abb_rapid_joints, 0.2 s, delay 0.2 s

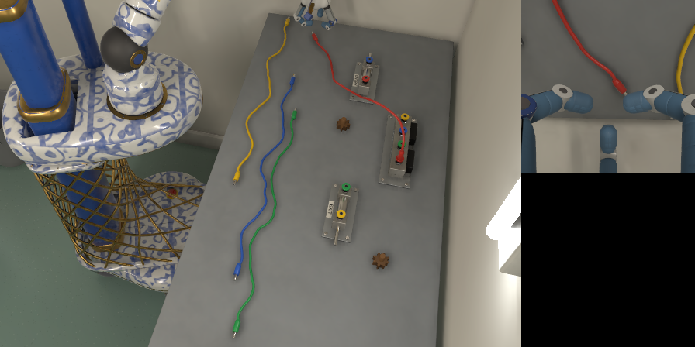R joints -39 45 -25 81 26 49 -119, 597 239 94, 15 10 -98, -57 82 0, 33, tips 0 -24 133, 21 12 133, -21 12 133. Torso joints 527. Base. Camera 250 -1044 1174, 8 57 -82, 99 -13 0
MoveAbsJ [-39.3,44.9,-25.4,81.4,26.3,49.0,-118.6], vmax, fine, tool0;
g_MoveTo 33.0;
Set_thumb [0.0,-24.5,132.6];
Set_index [21.3,12.0,132.6];
Set_middle [-21.1,12.4,132.9];
Set_torso [527.2];
Set_base [0.0,0.0,0.0];

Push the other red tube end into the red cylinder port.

MoveAbsJ [-37.2,58.8,-22.4,59.4,21.0,65.2,-121.3], vmax, fine, tool0;
g_MoveTo 33.4;
Set_thumb [0.0,-24.7,132.5];
Set_index [21.7,11.9,132.7];
Set_middle [-21.2,12.5,132.9];
Set_base [0.1,0.0,0.0];
